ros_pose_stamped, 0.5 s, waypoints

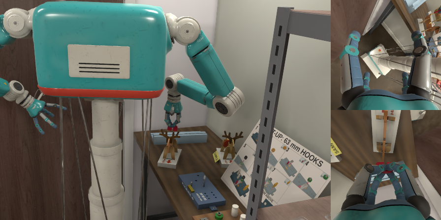R 267 -276 932, 12 0 -99, 81 58 9, 4, tips 0 -7 121, 8 0 122, 0 11 122, -11 0 122. L 254 267 944, 23 -68 -70, 25 -66 71, 126, tips 0 73 123, 73 0 123, 0 -73 123, -73 0 123. Base. Camera -1166 -149 1519, 94 -6 -34, -5 -100 4
right_pose: {position: {x: 0.2666, y: -0.2755, z: 0.9324}, orientation: {x: 0.456, y: 0.888, z: 0.025, w: 0.053}}
right_gripper: {position: 0.0043}
right_thumb: {thumb_x: 0.0000, thumb_y: -0.0070, thumb_z: 0.1212}
right_index: {index_x: 0.0084, index_y: 0.0000, index_z: 0.1222}
right_middle: {middle_x: 0.0000, middle_y: 0.0108, middle_z: 0.1221}
right_ring: {ring_x: -0.0106, ring_y: 0.0000, ring_z: 0.1216}
left_pose: {position: {x: 0.2537, y: 0.2670, z: 0.9441}, orientation: {x: 0.908, y: 0.160, z: 0.058, w: 0.382}}
left_gripper: {position: 0.1261}
left_thumb: {thumb_x: 0.0000, thumb_y: 0.0727, thumb_z: 0.1231}
left_index: {index_x: 0.0728, index_y: 0.0000, index_z: 0.1231}
left_middle: {middle_x: 0.0000, middle_y: -0.0728, middle_z: 0.1231}
left_ring: {ring_x: -0.0728, ring_y: 0.0000, ring_z: 0.1231}
base: {forward: 0.0000, left: 0.0000, turn_left: 0.000}

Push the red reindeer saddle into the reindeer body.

right_pose: {position: {x: 0.2190, y: -0.2688, z: 0.9187}, orientation: {x: 0.488, y: 0.873, z: 0.002, w: 0.017}}
right_gripper: {position: 0.0000}
right_thumb: {thumb_x: 0.0000, thumb_y: 0.0196, thumb_z: 0.0987}
right_index: {index_x: -0.0294, index_y: 0.0000, index_z: 0.0808}
right_middle: {middle_x: 0.0000, middle_y: -0.0277, middle_z: 0.0824}
right_ring: {ring_x: 0.0271, ring_y: 0.0000, ring_z: 0.0831}
left_pose: {position: {x: 0.2534, y: 0.2671, z: 0.9442}, orientation: {x: 0.908, y: 0.160, z: 0.057, w: 0.382}}
